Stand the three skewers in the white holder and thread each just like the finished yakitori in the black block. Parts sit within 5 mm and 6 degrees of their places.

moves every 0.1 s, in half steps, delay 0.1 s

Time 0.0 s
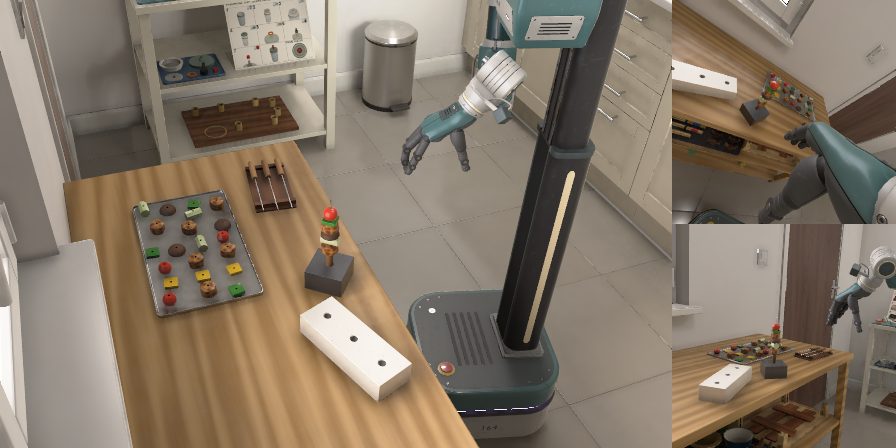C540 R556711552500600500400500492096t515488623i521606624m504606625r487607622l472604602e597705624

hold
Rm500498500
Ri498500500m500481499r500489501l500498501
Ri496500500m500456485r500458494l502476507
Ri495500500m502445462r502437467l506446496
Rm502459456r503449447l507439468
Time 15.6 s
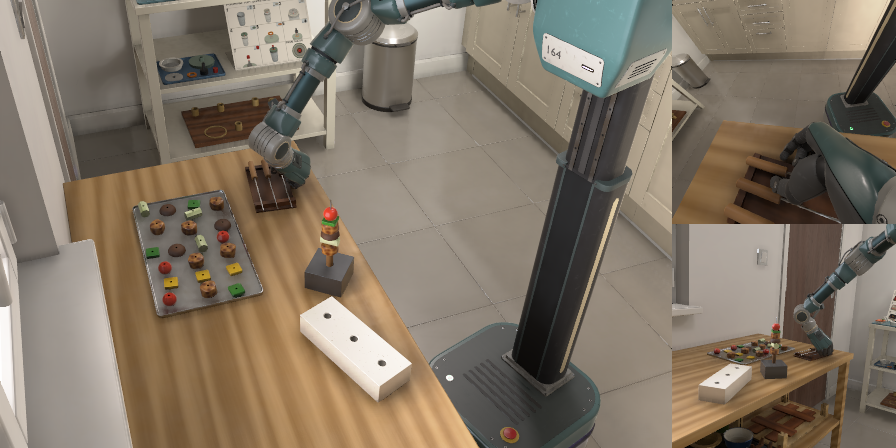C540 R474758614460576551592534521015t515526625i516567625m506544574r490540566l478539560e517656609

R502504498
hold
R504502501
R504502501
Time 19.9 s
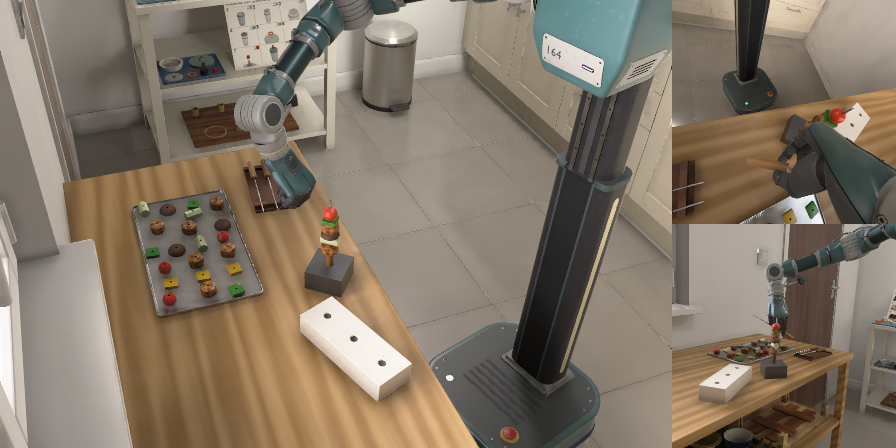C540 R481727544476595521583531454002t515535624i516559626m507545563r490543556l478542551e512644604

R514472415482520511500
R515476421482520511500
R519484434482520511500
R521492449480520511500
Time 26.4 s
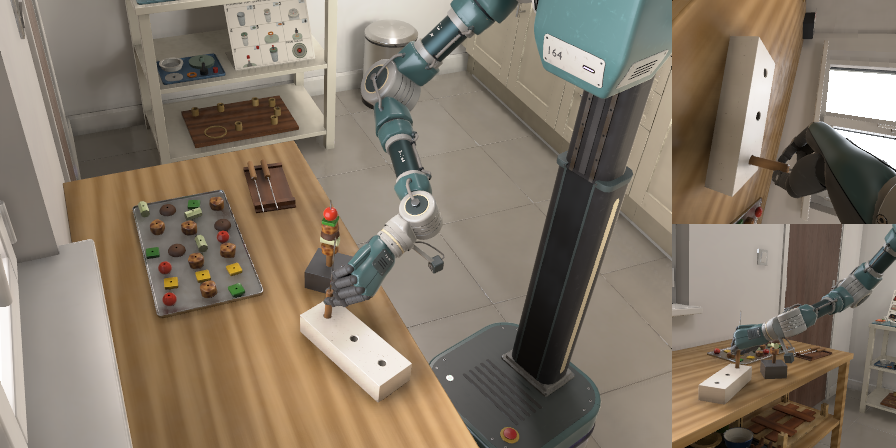C540 R503739489421560510484496401003t515534625i516558625m507545562r490543556l478542551e535685586

R502508498
R504516499
R504522499
R504524501
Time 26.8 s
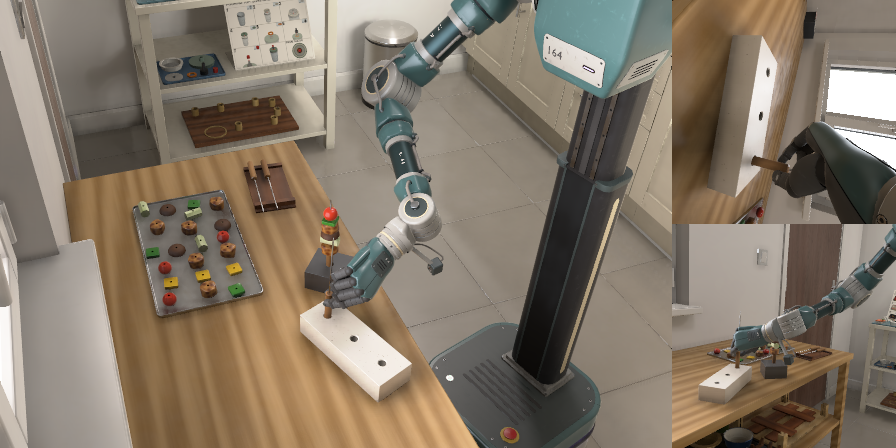C540 R503740489421560510484496401003t515534625i516558625m507545562r490543556l478542551e535685585

R504524501
R504522501t502510497
R504516501
R504510501
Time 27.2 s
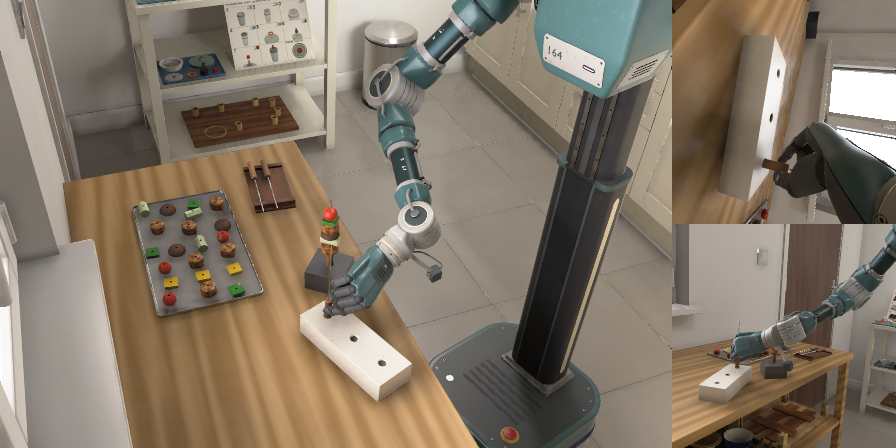C540 R503745489421560510484496401002t514535625i516559625m507545562r490543556l478542551e537687585

hold
R506500499
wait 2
R504500499t502505499i501495499
R504502499t501500500i500499500
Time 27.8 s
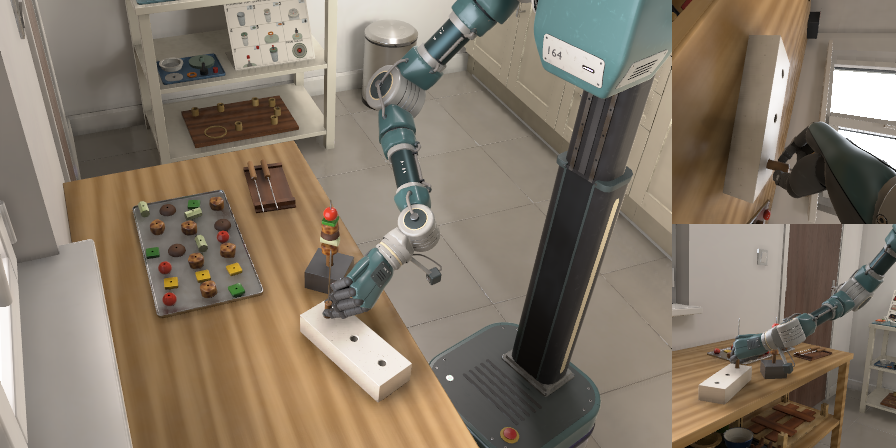C540 R502746489421560510484496401002t514535624i516559625m507545562r490543556l478542551e537687584

Rt500499500i500501500
R506498499t500498500i500502500
R510492500t500498500i500502500
R516486499t500498500i499503500
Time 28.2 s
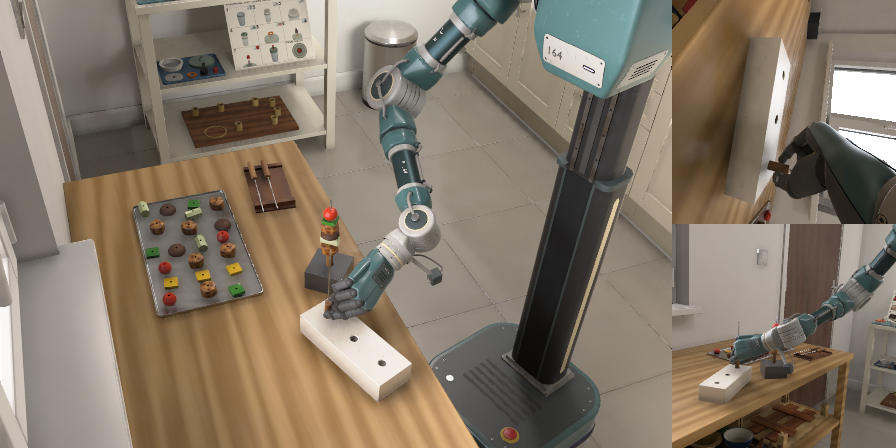C540 R503747489421560510484496401005t514533625i516561626m507545562r490543556l478542551e538687584

R526476500500498500500t500493500i499507500m500499504r500498503l501498502
R536468502500496498500t501494500i500505500r500497504l501498503
R539464511503490492500m500499508r500498506l501498506
R535464520506486489500m500500505
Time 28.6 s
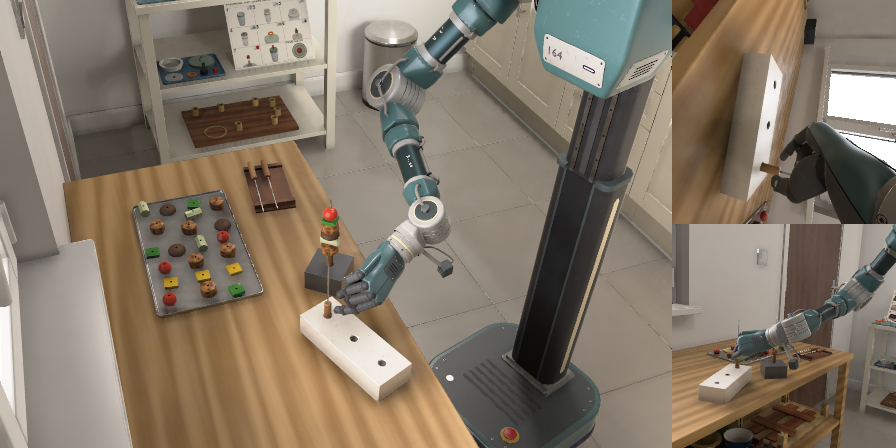C540 R509742489421561508487496401014t514527625i515567626m507544566r490540559l479540554e537687586

R527464533509480485500e463464549
R522468540509476481500m500500502r500500502l500500502e458452556
R517468543511474482500m499500502r500500502l500500502
R519470544511474482500r500500502
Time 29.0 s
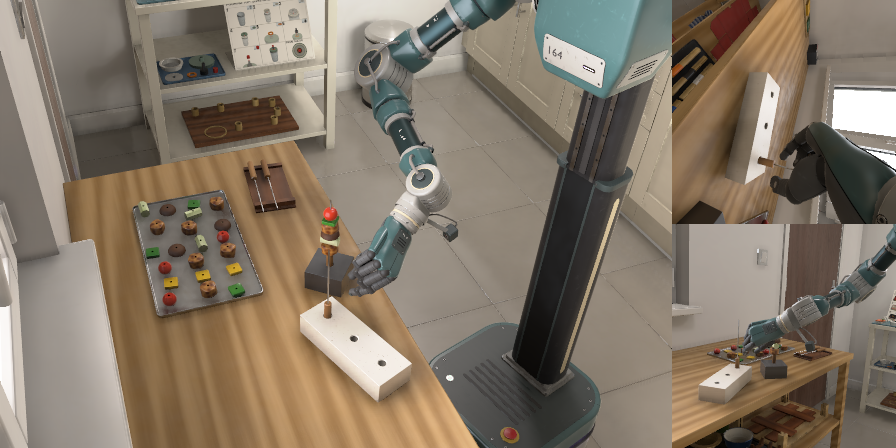C540 R515735496428570501501503400015t515526625i515567626m507544571r490540563l479539558e531681595

R519470544513474482500m500500502r500500502
R519470544513474482500m500500502
R519470544515474482500m500500502
R519472544517474483500
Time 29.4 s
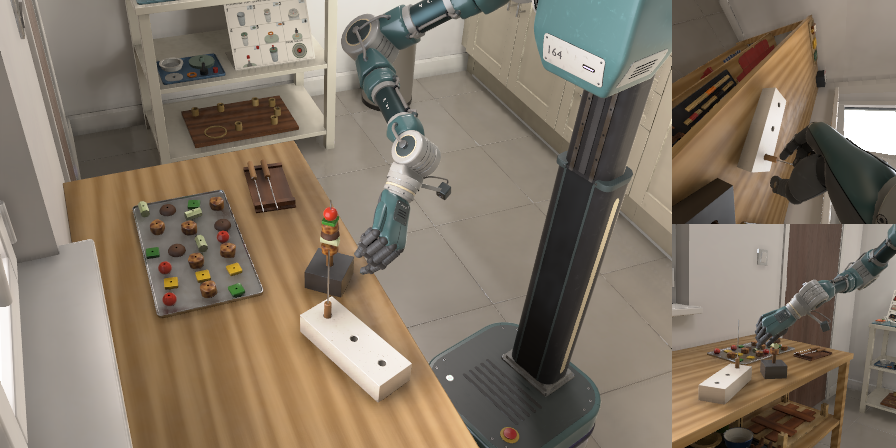C540 R519729505438578494521510403015t515526625i516568626m506543573r490540566l479539559e524670606

R517470541517476483500
R517470541517476485500
R519470542519476485500
R519472542520476487500
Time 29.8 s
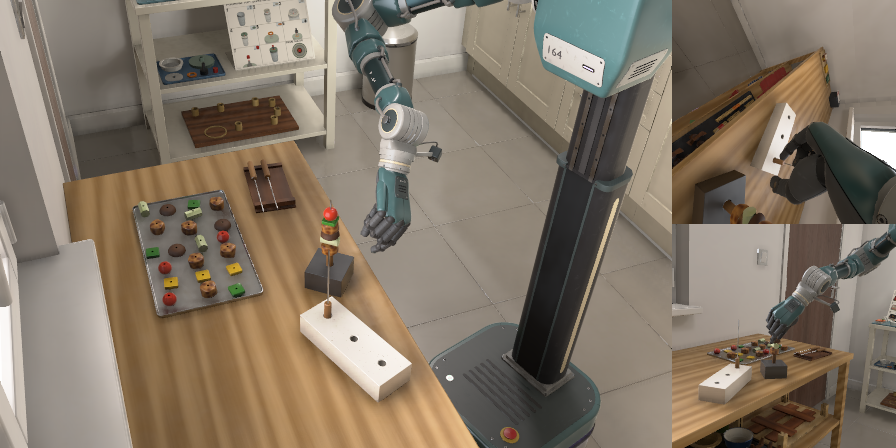C540 R523723513448585494539517410015t515526625i516568626m506543574r490540566l479539559e519657613

R517474541520478487500
R513476545520478487500
R500484551518478487500
R487494555518478487500
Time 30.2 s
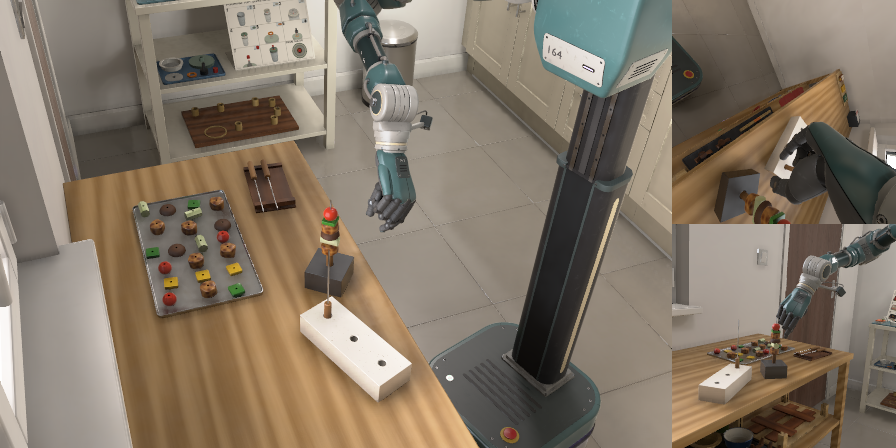C540 R526718523457590498555524420015t515526625i516568626m506543574r490540566l479539559e516646617

R471508562519478485500
R458516566517480485500
R452520569517480483500
R450522569517480483500
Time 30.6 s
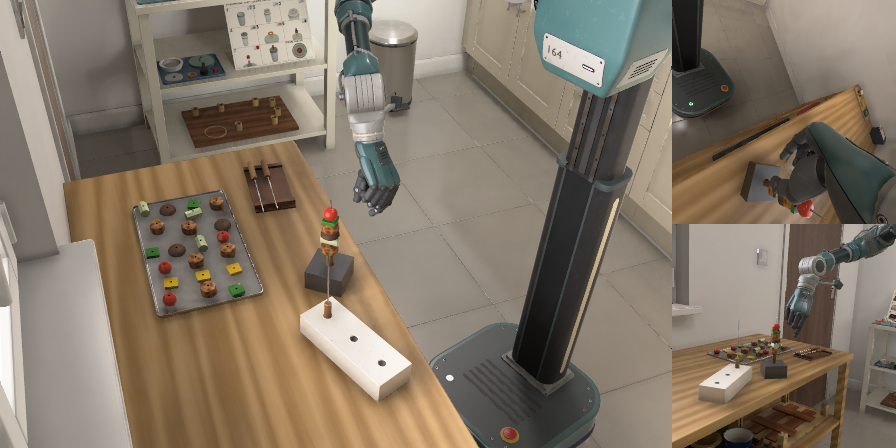C540 R519720536466594502569526432015t515526625i516568626m506543574r490540566l479539559e517640623

R450522569517478485500
R450522569518478487500e499490504
R450520569518480487500
R448520566520480489500
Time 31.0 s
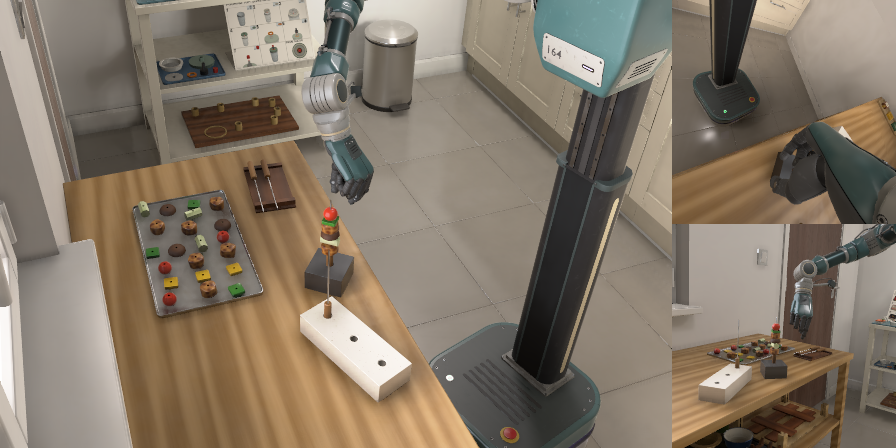C540 R508725550475597509581526447015t515526625i516568626m506543574r490540566l479539559e518638626

R450522569520480489500
R450522569520478489500
R450522569522478491500
R450522567522480492500
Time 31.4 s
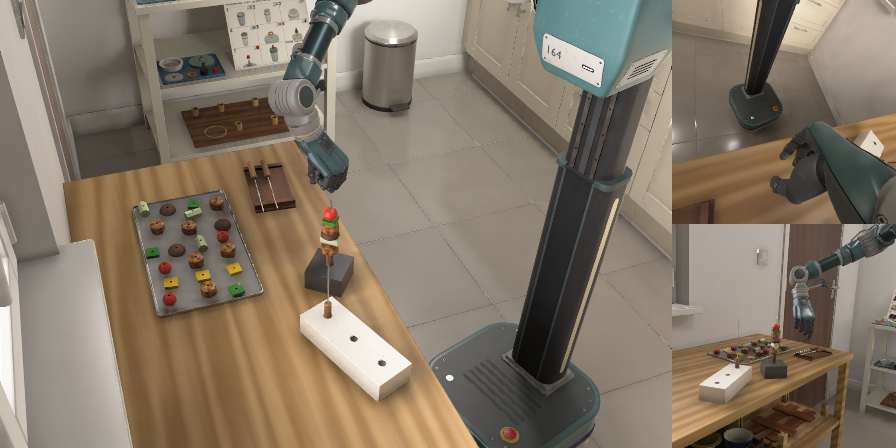C540 R497729565481596519590525463015t515526625i516568626m506543574r490540566l479539559e517639624

R452522567523480494500
R452520567523480494500e490512466
R452520569523478496500e488510463
R450520567523478498500
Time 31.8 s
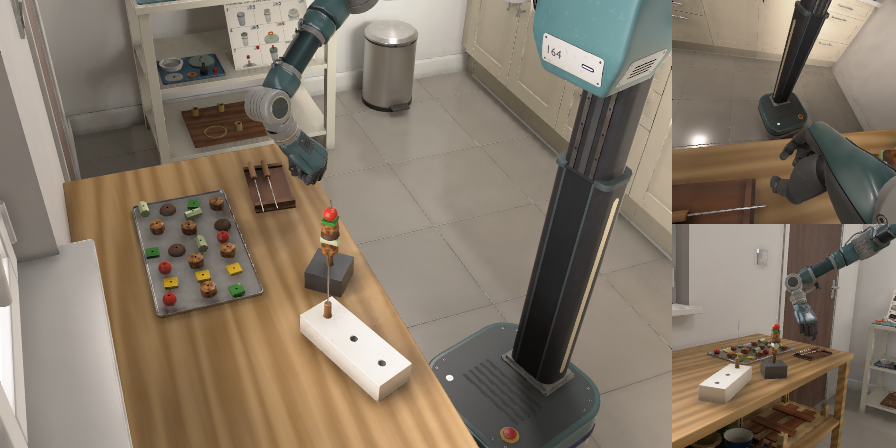C540 R487734579483593531595524480015t515526625i516568626m506543574r490540566l479539559e515641618

R450522567523480498500
R452522567523480498500
R452520567522480500500
R454520567522478500500
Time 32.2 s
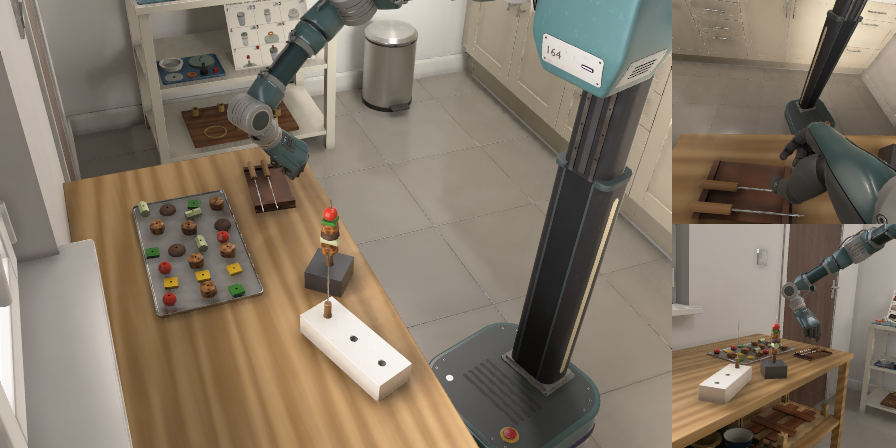C540 R476739594479588542597524498015t515526625i516568626m506543574r490540566l479539559e514645610

R455522563522478502500
R459524560520480503500
R467526549516484503500
R478526535512488502500
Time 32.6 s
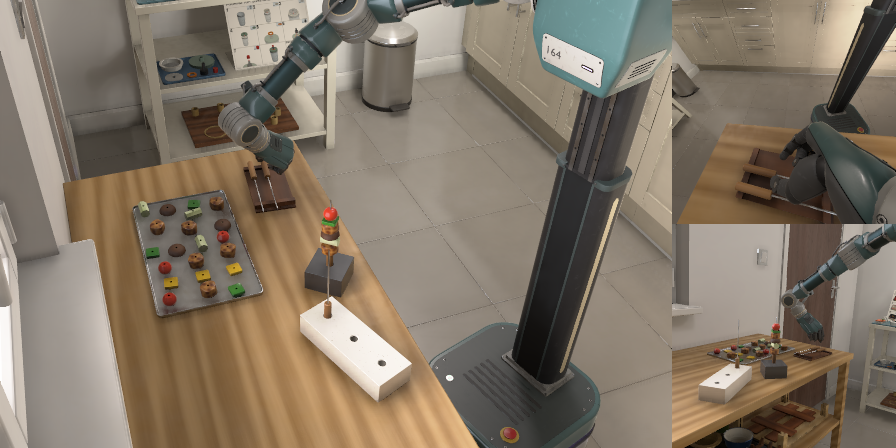C540 R466744608471581551596524516015t515526625i516568626m506543574r490540566l479539559e514651603

R489522518
R499516508504498503500
hold
R504502499
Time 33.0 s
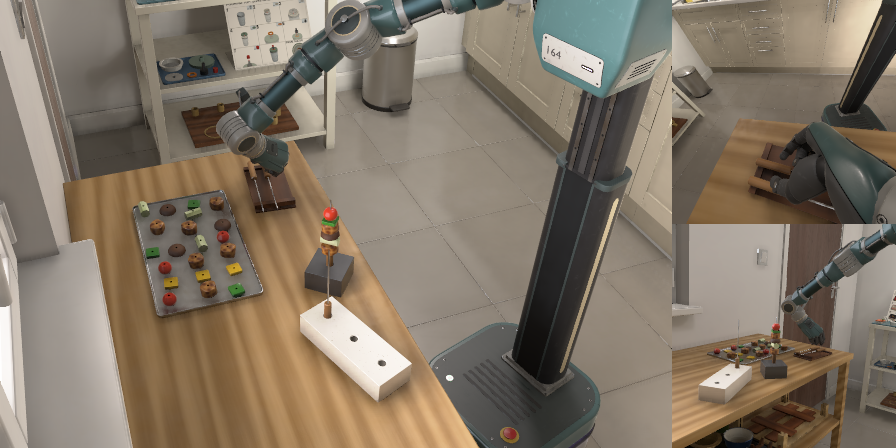C540 R463749611469579553595524520015t515526625i516568626m506543574r490540566l479539559e515658596

hold
hold
hold
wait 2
R506496501
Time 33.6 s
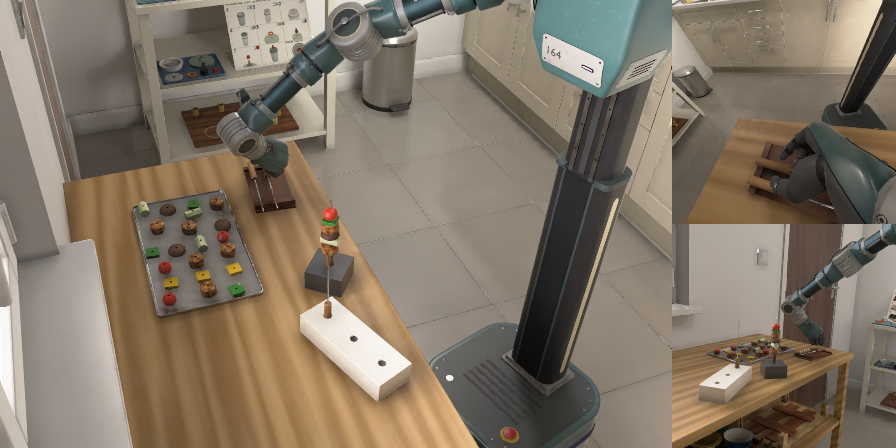C540 R463749611469578554595524520015t515526625i516568626m506543574r490540566l479539559e516658595

hold
hold
R504496499
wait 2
R508502499500498500500t500505499i500495499
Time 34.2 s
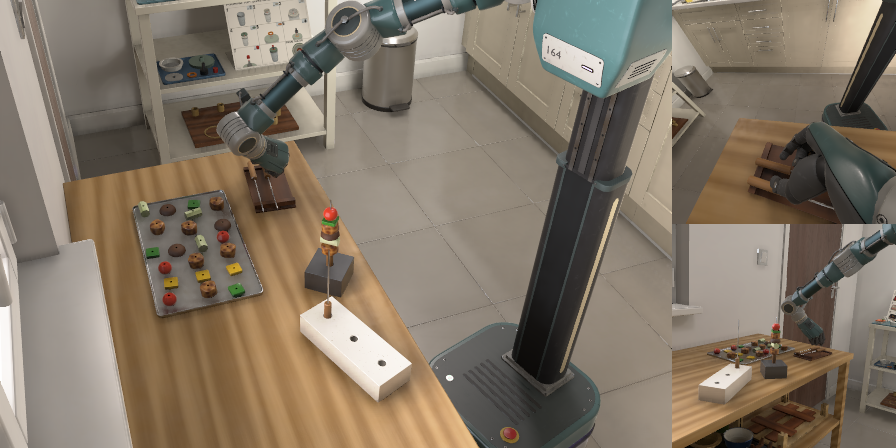C540 R463749611469578554595524520015t515526625i516568626m506543574r490540566l479539559e515658596

R511510498t501509498i501491498m500500498r500500498l500500498
R512522498500498500500t500503499i500497499m500501500r500500501l501500500
R511528496t500499500i499502500m500500501r500500501l500500501
R511528496500498500500
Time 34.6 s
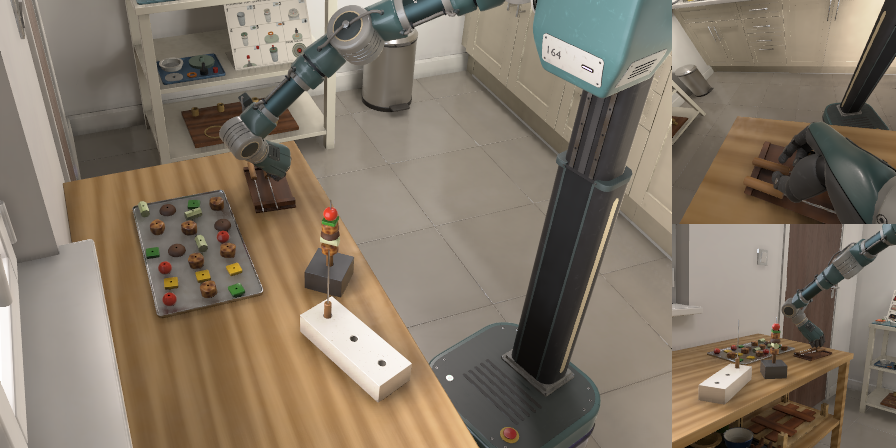C540 R464752611468578553595524521006t515532623i516562624m506544573r490540565l479539559e516660595

R509524497
R508516499
R506508499
hold
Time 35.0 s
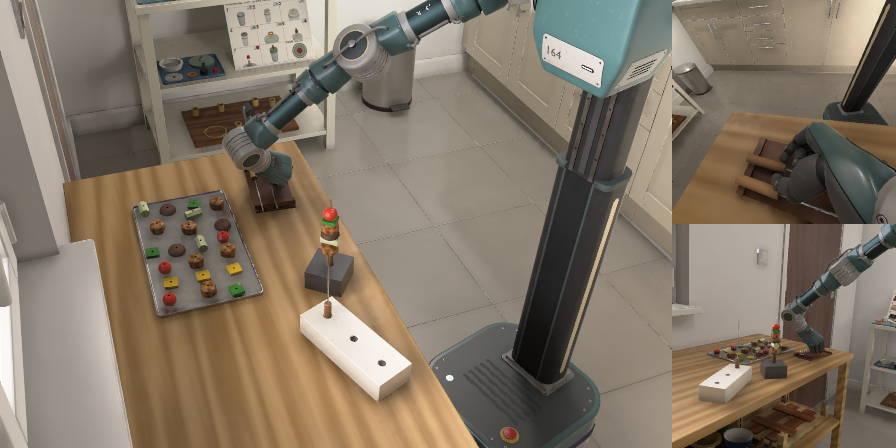C540 R464757611468578553595524522010t515529624i515565625m506543575r490540566l478539560e520666588

hold
hold
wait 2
R508494501
hold
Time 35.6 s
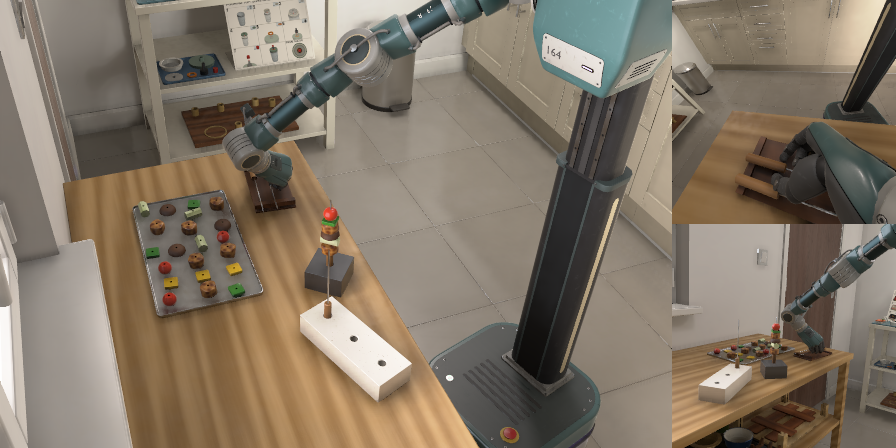C540 R464758611468578553594524522010t515529624i515565625m506543575r490540566l478539560e520668586

hold
R506494499
hold
hold
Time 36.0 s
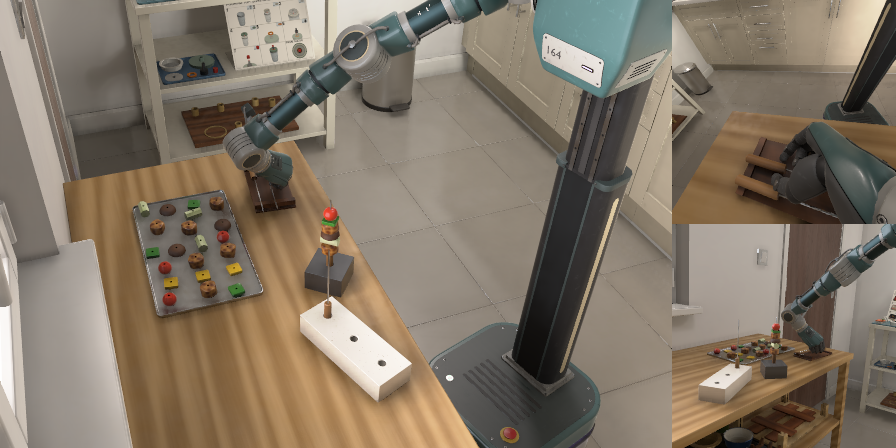C540 R464757611468578553594524522010t515529624i515565625m506543575r490540566l478539560e520667588

Rt500504501i500497501
R504496501
Rt500504500i501495500
Rt500506500i501493500
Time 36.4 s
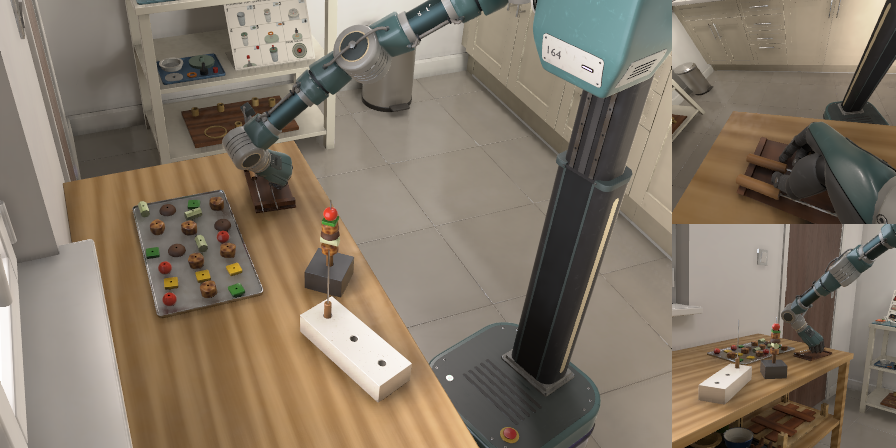C540 R464757611468578553595524522006t515532625i515562626m506543575r490540566l478539560e520667587

R506496499t500506500i501494500
Rt500501499i500498499
Rt500505497i501494497m500500498r500500499l501500499
R506496499t500509496i501491496m500500497r500500497l501500497
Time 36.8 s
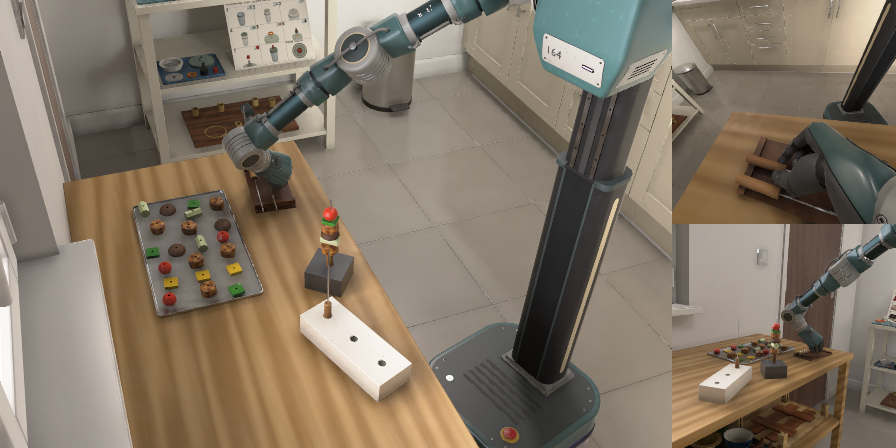C540 R464757611468578553595524522003t515534625i516560626m506543575r490540566l478539560e520667587

R506488499t501509497m500500497
R506478499m500500497r500500497l501500497
R509466497498502500500m500500497r500500497l501500497e477456541
R512456488496504499500m500500497r500500497e477446543
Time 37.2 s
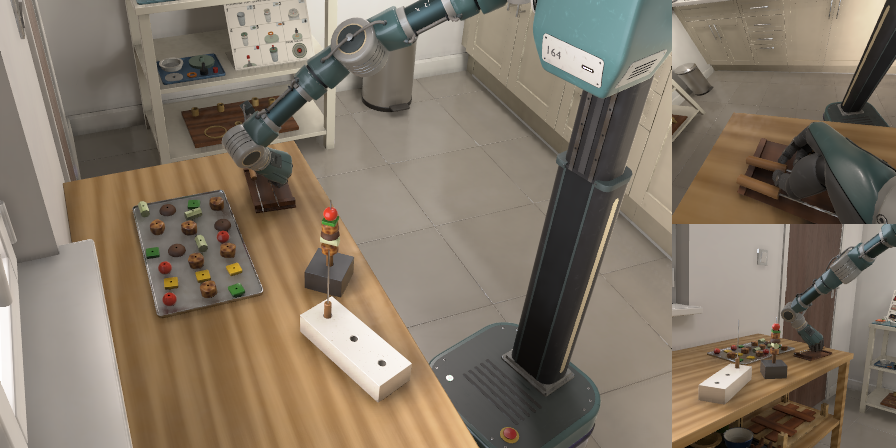C540 R465754610468579553595524522002t515535624i516558625m506544570r490540562l479539556e517662593

R521448473492508499500m500500497r500500497l500500498
R530448456486514498500m500500497r500500497l500500498
R538452444481518495500
R544456434479520494500m500500497r500501498l500501498
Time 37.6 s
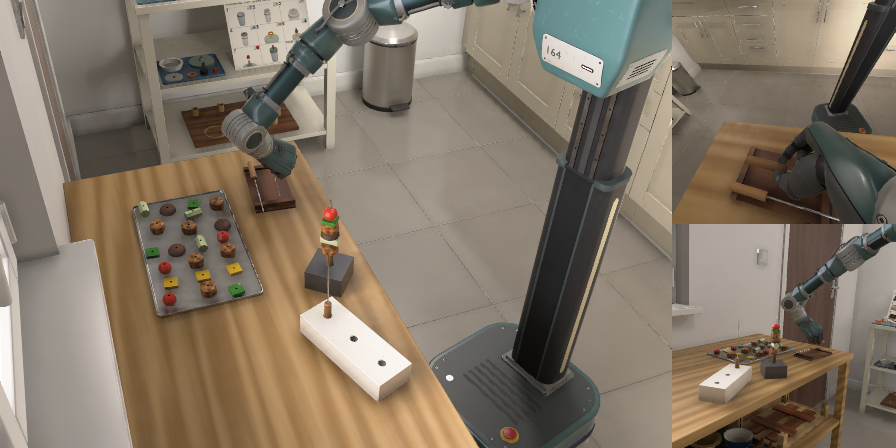C540 R469745604473583549596524514002t515535624i516558625m506544567r491540559l479539553e514652601

R545458428478522496500
R545458428478522498500
R545458428476522498500i501493498m500501498r499501499l500501499e501472531
R547460429476522500500e503474531
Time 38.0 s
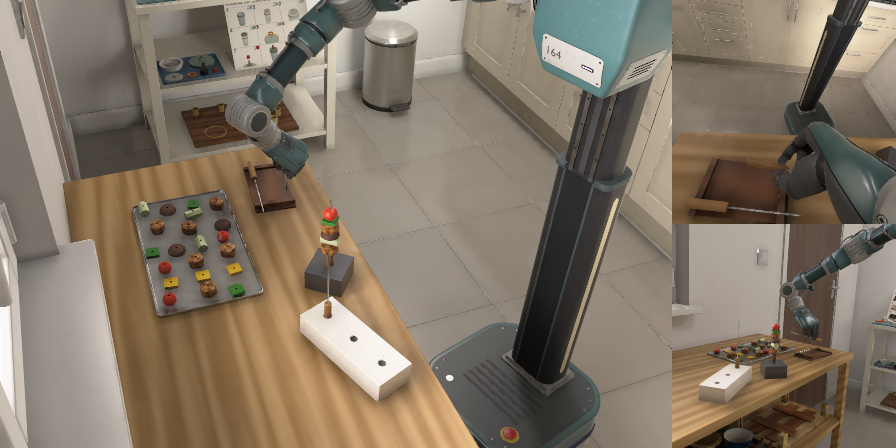C540 R478737589481590539597522496002t515535624i516558625m506544565r491541558l479540552e513646609

R547460429476522500500e505478531
R547460429475522502500m500500499r500501499l500501499e507482532
R547460429475522504500e507482532
R547460429477522504500
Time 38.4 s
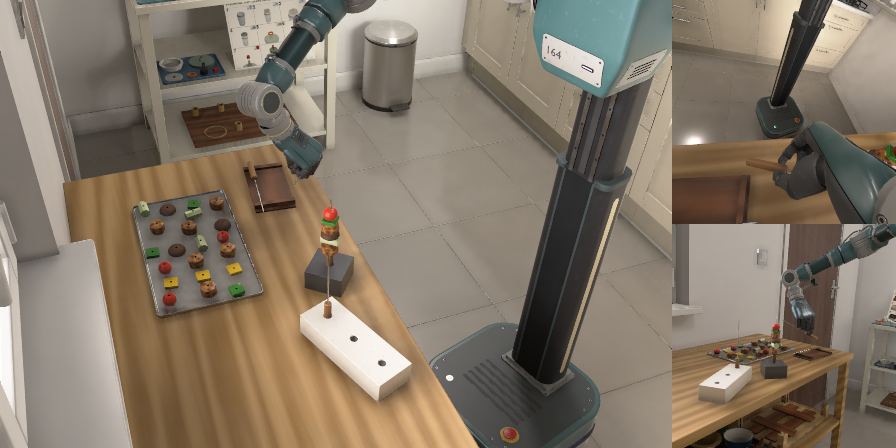C540 R487729573486596525595520477002t515535624i516558625m507545563r490542556l478542551e514640616

R547462429477522504500
R547460429477522506500
R547460429476522508500
R548460429476522508500
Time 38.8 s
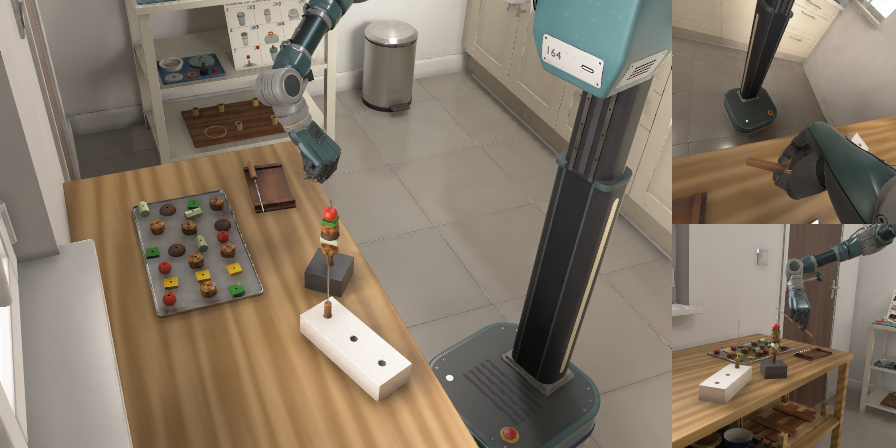C540 R496720558485598512589519459002t515535624i516558625m507545563r490542556l478542550e516637622

R548462429476522508500
R548462429478522510500e506486515
R549460427478522512500
R549460425480522513500
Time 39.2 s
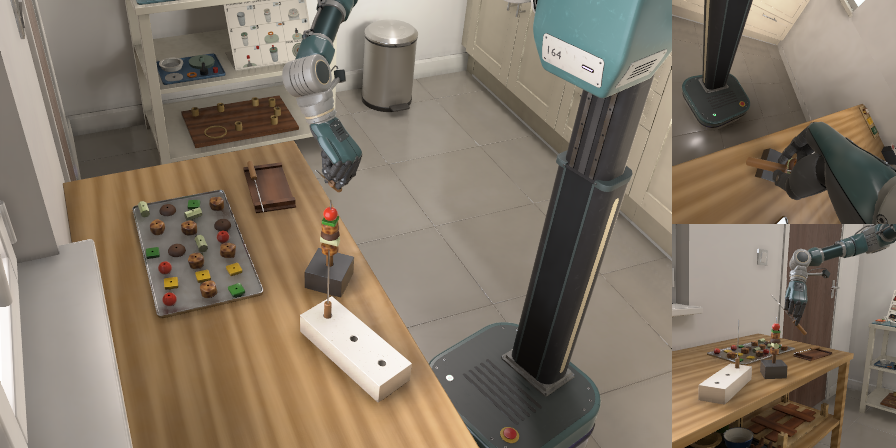C540 R505712543479598499580517443002t515535624i516558625m507545563r490542556l478542550e518635626

R549460427480522513500
R547462427479524515500
R543470428481524517500
R536482429481524515500
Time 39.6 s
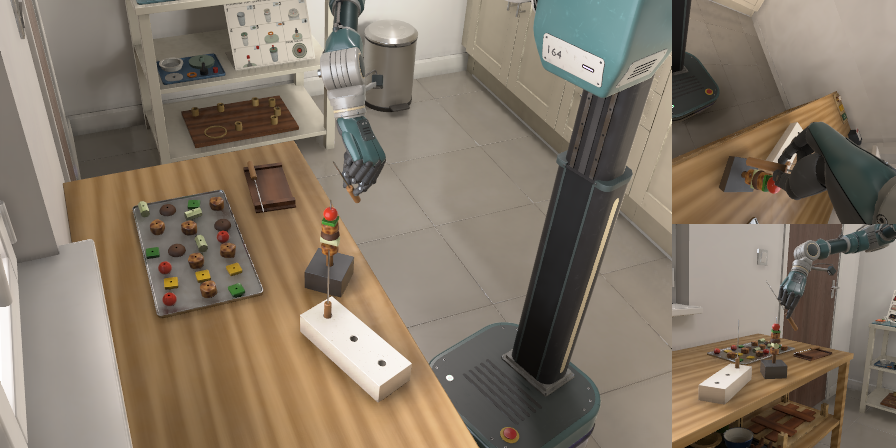C540 R514705528468594490568515428002t515535624i516558625m507545563r490542556l478542550e517634626

R525498433481526515500e488514465
R515514436481528515500
R508526439483528515500
R506532438483528515500
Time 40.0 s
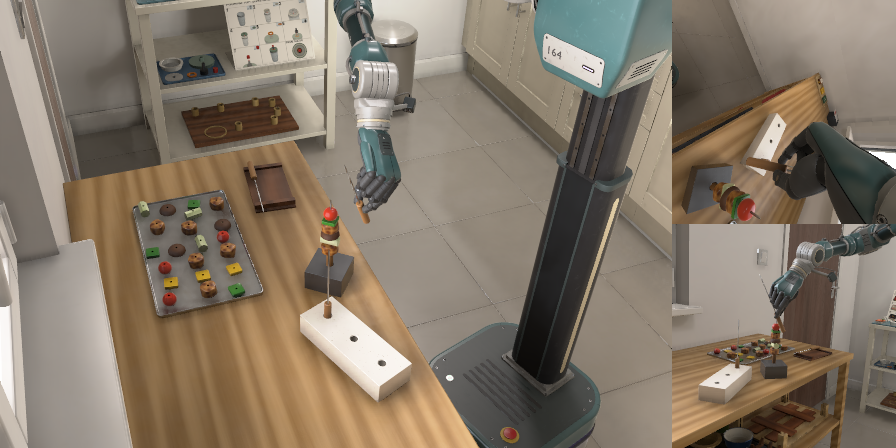C540 R518705514457589486552512416002t515535624i516558625m507545563r490542556l478542550e514638618

R502534440485528518500
R500536439485530520500
R500536439486530520500
R502538440488530520500
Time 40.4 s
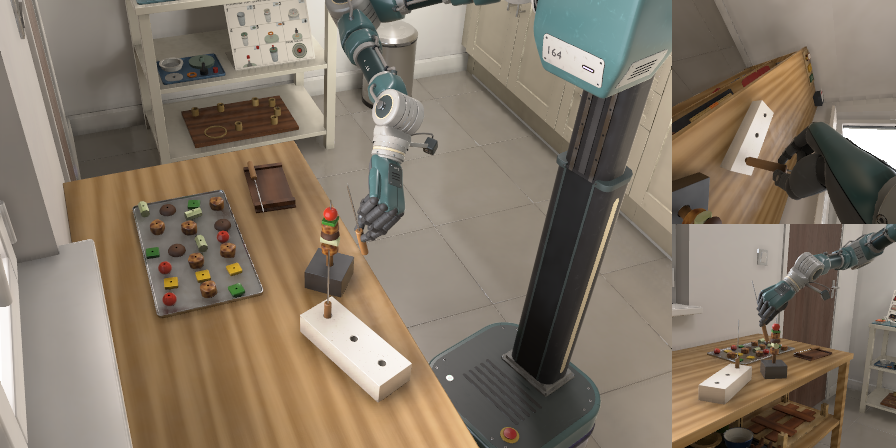C540 R518712501444582487533508406002t515535624i516558625m507545563r490542556l478542550e515651608

R500538439490532521500
R500538439490532521500
R500538439490530523500
R500538439492530523500
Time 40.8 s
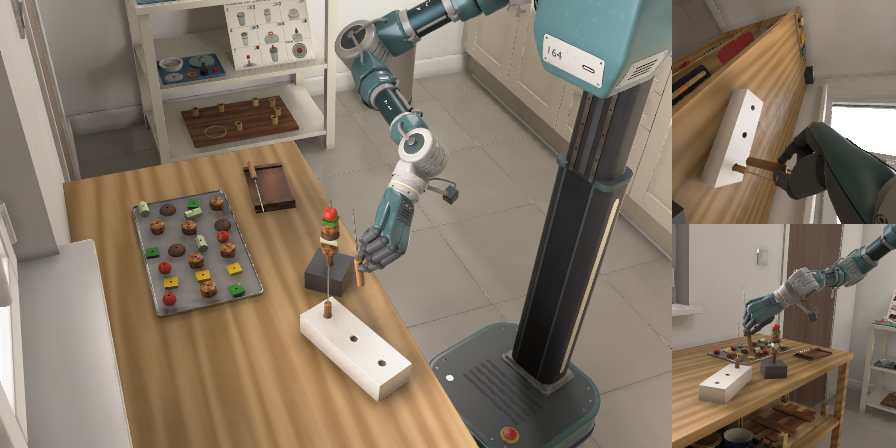C540 R517720489432573495512504401002t515535624i516558625m507545563r490542556l478542550e520668594

R500538441494530521500e545550412
R499538443497530520500e545540412
R501538456499524518500
R503536468500516514500
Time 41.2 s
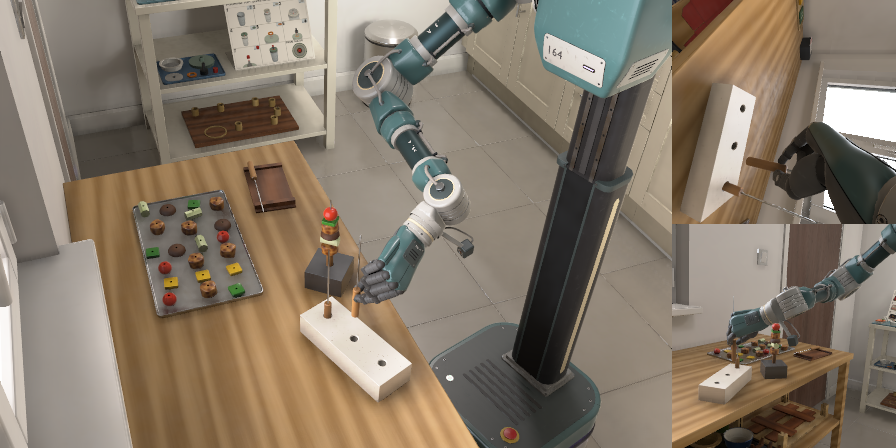C540 R516727477423563508491501400002t515535624i516558625m507545563r490542556l478542550e530678576

R501526484499510508500
R501518494
hold
hold
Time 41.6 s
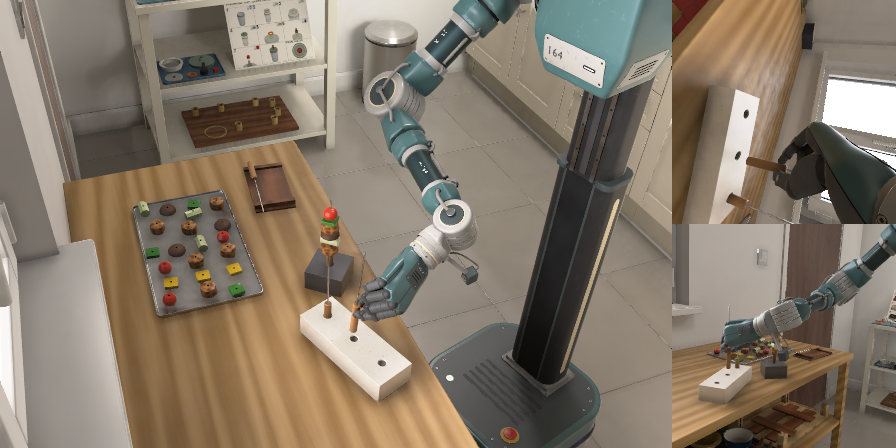C540 R516732474420559512484500401002t515535624i516558625m507545563r490542556l478542550e535683569

R502500498
hold
hold
R502498500
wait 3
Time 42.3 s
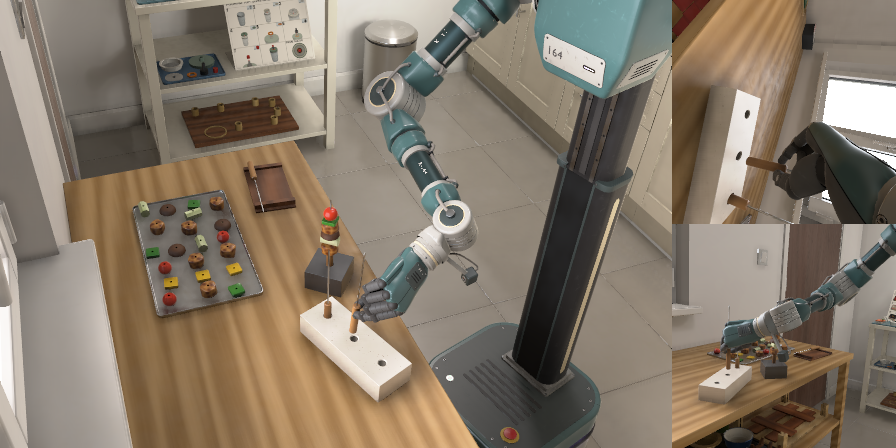C540 R516733474420559512485500401002t515535624i516558625m507545563r490542556l478542550e536683569

hold
hold
R500502500
hold
hold
R502500498
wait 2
R502502500
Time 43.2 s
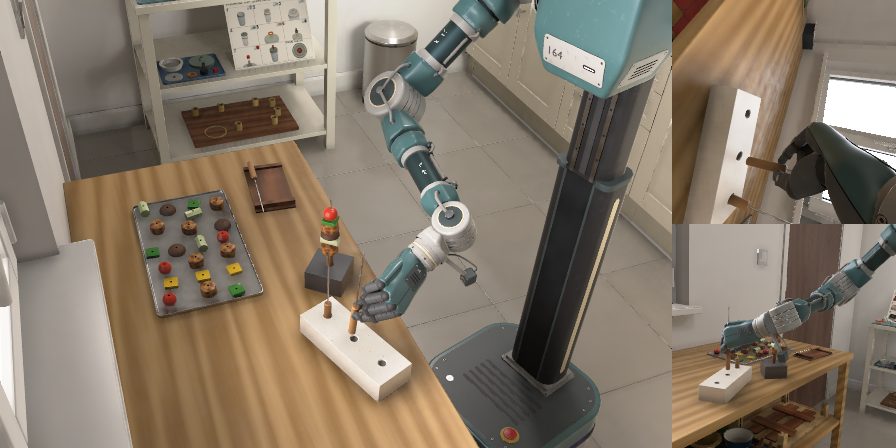C540 R515733474420559512485500401002t515535624i516558625m507545563r490542556l478542550e536683569

R504504501
R504508501498500500500
R504508501496500501500
R504510501496500501500
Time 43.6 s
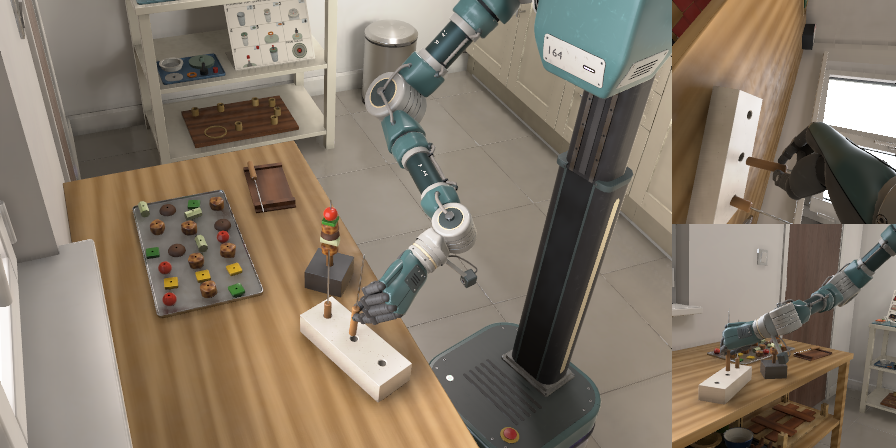C540 R516734474421560512485499401002t515535624i516558625m507545563r490542556l478542550e536683569

R504510501494500499500
R504510499
R504508501
R504506499
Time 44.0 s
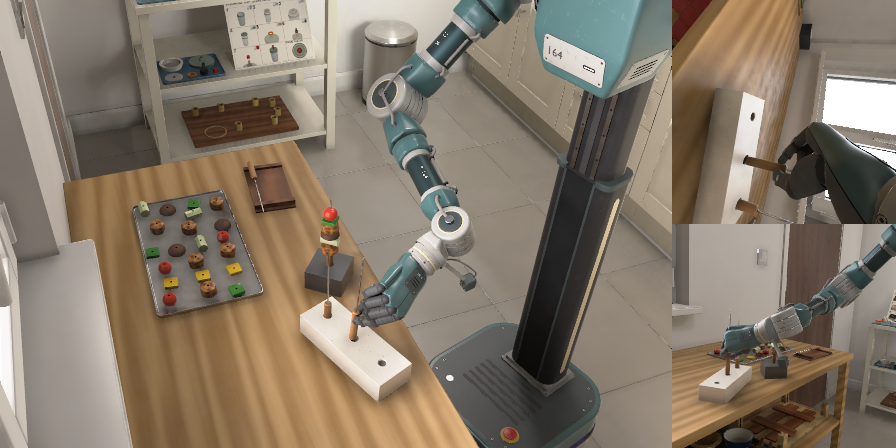C540 R516737474421560510484496401002t515535624i516558625m507545563r490542556l478542550e537684570

R502506498
R502504498
R502504500
R502504500
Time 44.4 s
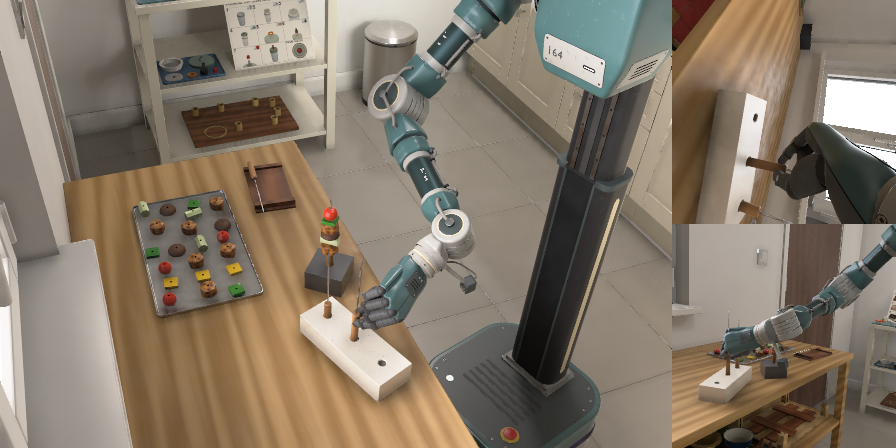C540 R516738474421560510484496401002t515535624i516558625m507545563r490542556l478542550e538685569

R502504500
hold
R504502499
hold
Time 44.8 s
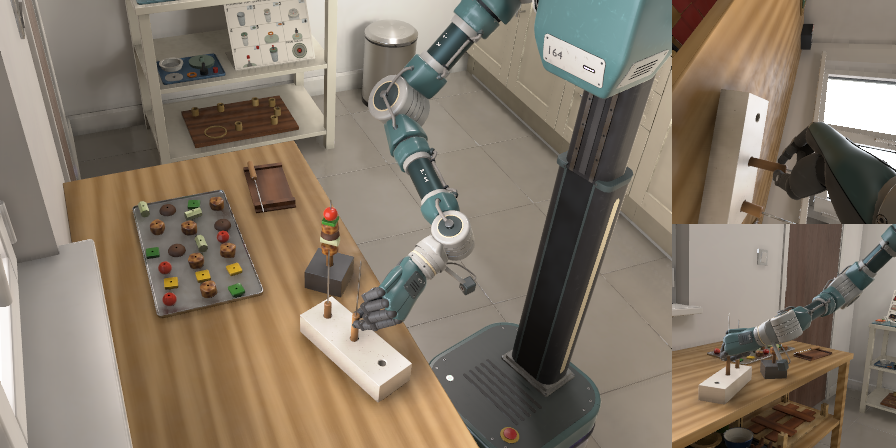C540 R516739474421560510484496401002t515535624i516558625m507545563r490542556l478542550e538685569

hold
R502500500498500502500
hold
R502500500500500500500
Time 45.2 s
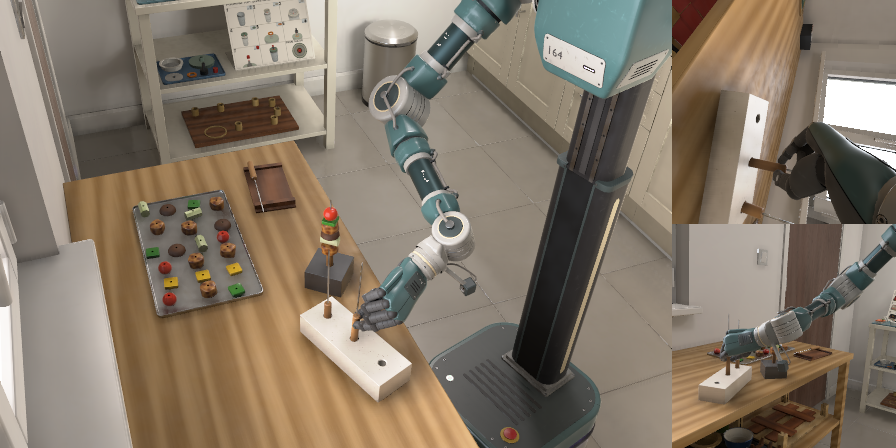C540 R516739474420560510485495401002t515535624i516558625m507545563r490542556l478542550e538685569

hold
hold
R502504500
R502510500
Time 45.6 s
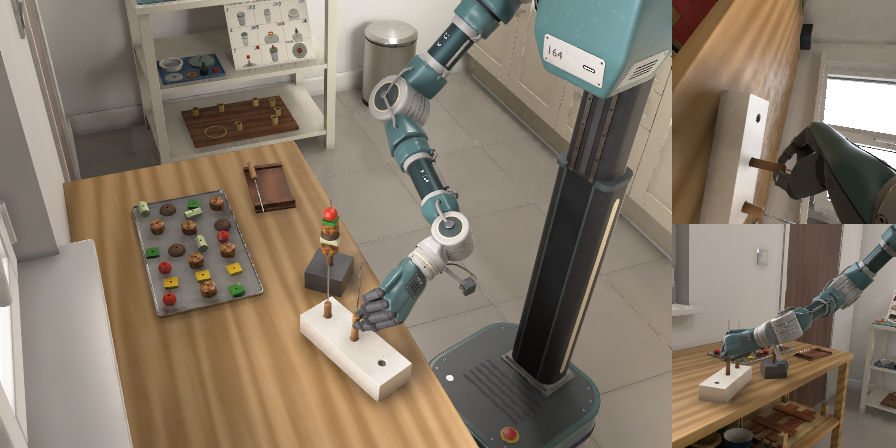C540 R516739474421560510485495401002t515535624i516558625m507545563r490542556l478542550e538685569

R504520501
R504526499
R504526499
R504524499
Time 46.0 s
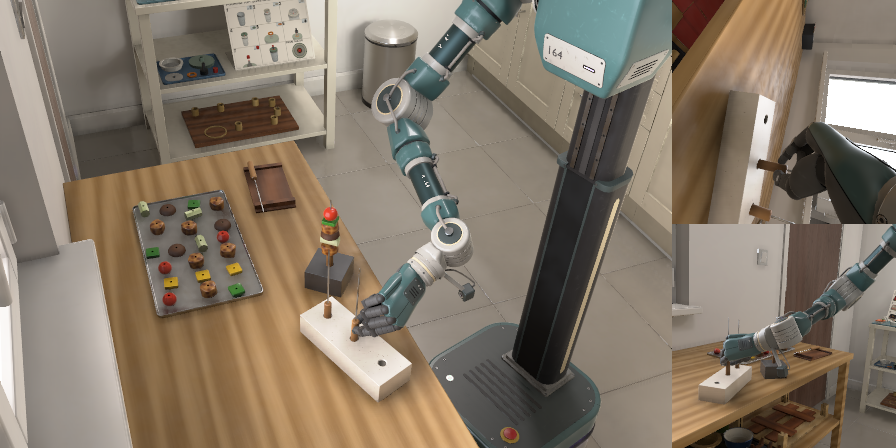C540 R516743474421560510484495401002t514535624i516558625m507545563r490542556l478542550e540686569

R504518499t503508498r500501499
R502510500
R502504500
hold
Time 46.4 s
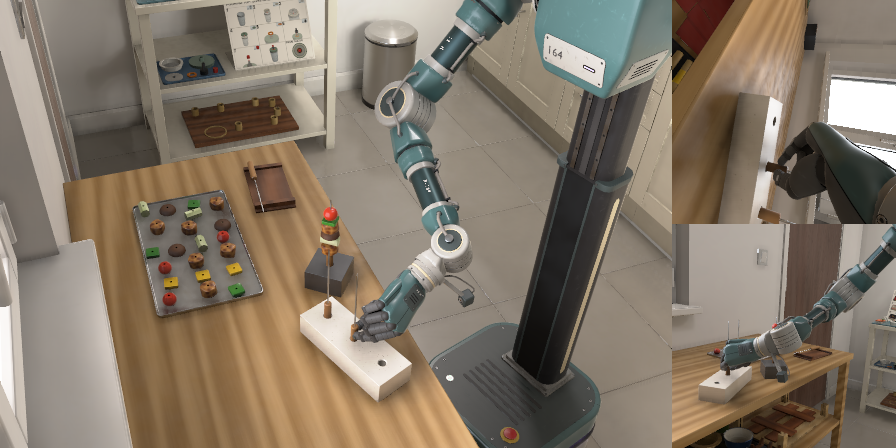C540 R516746474421560510484495401000t515536624i516557625m507545563r490543556l478542550e541687568

Rt501504499i500496499r500500501l500500501
Rm500500501
Ri500498499
Rt500501500i500499500
R498502500t500499500i500501500m500500499r500500499l500500499
Rt500499500i500501500m500500499
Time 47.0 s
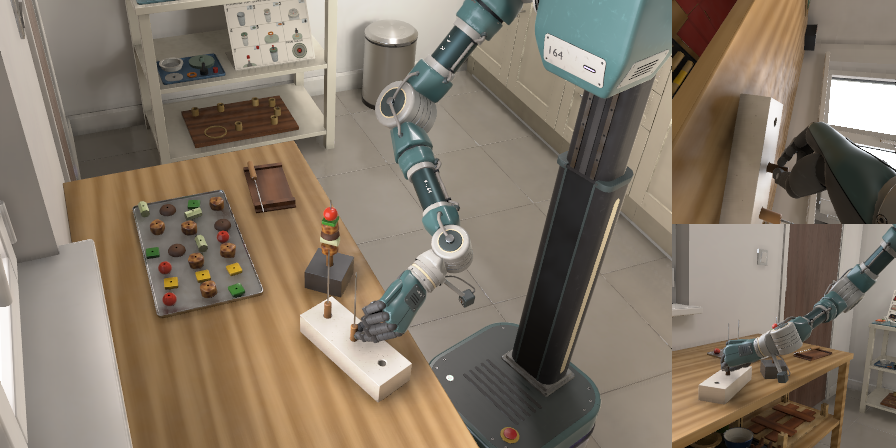C540 R516747474421560510485495401000t516537624i516555624m507545563r490543557l478542551e541687568

R500500500t500498500i500502500
R506494499t500498500i499503500e494496497
R516486499t500494500i499508500m500500502r500500501l501500501e494496497
R528474501500498500500t499492500i499509500r500497503l501498503e493496503
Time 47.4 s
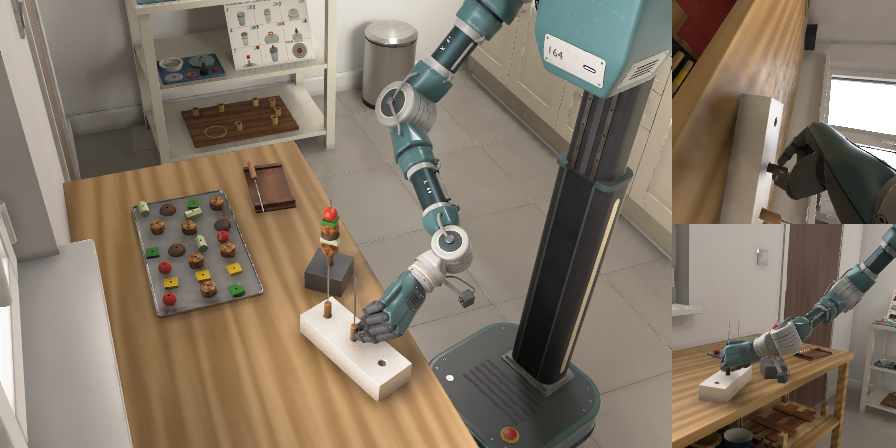C540 R516747474421560510484495401002t516535624i516557624m507545563r490543556l478542550e541687568

R537466508500494498500i499508501m500499507r500499505l501498506
R534462526503490492500m500499504r500499504l500499504
R527462545508484487500m500499507r500500506l501498503
R512464561511480484500t500499501m499500505l501498503
